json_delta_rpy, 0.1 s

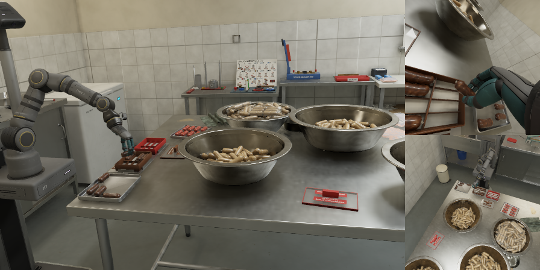R 515 76 941, 0 -1 -100, 86 -51 0, 17, tips 13 25 105, 17 54 106, 3 55 105. Base. Camera 1177 -1162 1433, -25 92 -30, 97 25 -6

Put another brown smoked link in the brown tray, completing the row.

{"arm": {"position": {"x": -3.7, "y": 18.6, "z": 0.7}, "rotation": {"roll": 0.1, "pitch": -0.2, "yaw": 6.4}, "grip": 0.03}}
